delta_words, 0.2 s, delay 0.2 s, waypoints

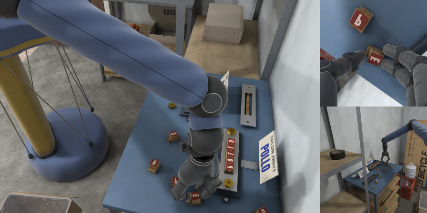R 94 721 372, -1 100 1, 91 1 42, 28, tips 0 -25 175, 15 26 177, -15 26 177. Base. Camera 761, -1 70 71, 100 1 0

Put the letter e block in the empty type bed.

R down 2 tipaway 0 close 15t500505501i500493501m500493501 B500500500
